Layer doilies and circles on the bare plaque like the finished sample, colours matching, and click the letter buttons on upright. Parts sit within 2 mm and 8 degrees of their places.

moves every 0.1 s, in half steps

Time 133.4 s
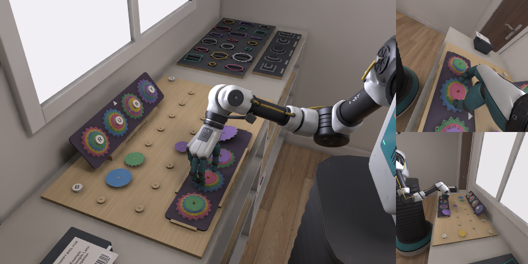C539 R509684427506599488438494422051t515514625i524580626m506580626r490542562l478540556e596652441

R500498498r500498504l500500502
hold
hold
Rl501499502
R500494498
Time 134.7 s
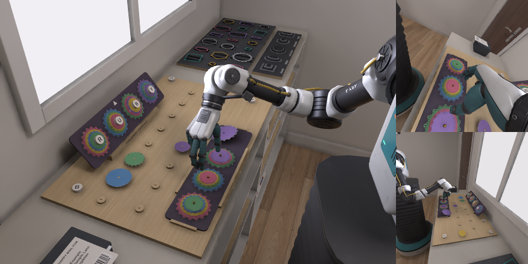C539 R511674437513598486444496417082t515498624i524595626m506595626r490540566l479539559e592643452

R512482601495474481500
R509490590496476483500
R508496572496482487500
R506500545499488492500
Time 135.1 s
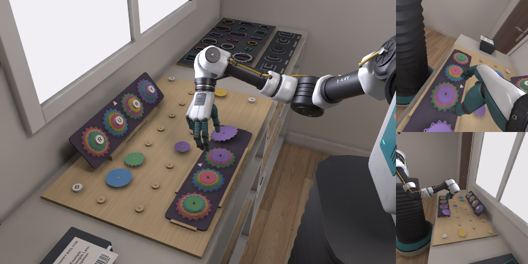C539 R513672455526596485457498410082t515498624i524595626m506595626r490540566l479539559e581637456

hold
hold
hold
R502496498500500500500
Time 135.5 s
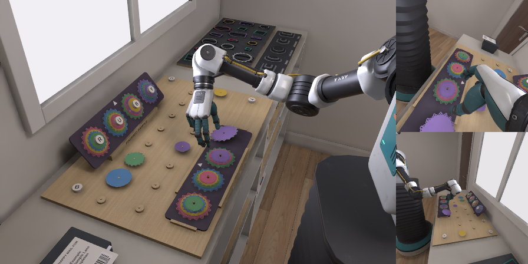C539 R513672457528595486459499409082t515498624i524595626m506595626r490540566l479539559e579636455

hold
B499498500
B497491501
B494482501
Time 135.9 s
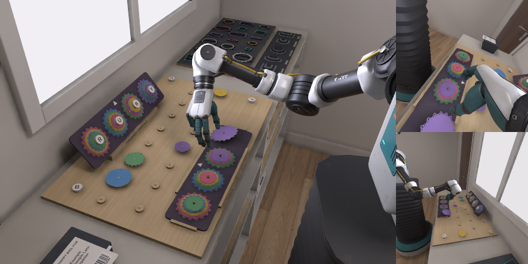C539 R514672458528595486459499409082t515498624i524595626m506595626r490540566l479539559e579636457

B491473501
B489467501
B489464502
B489465502
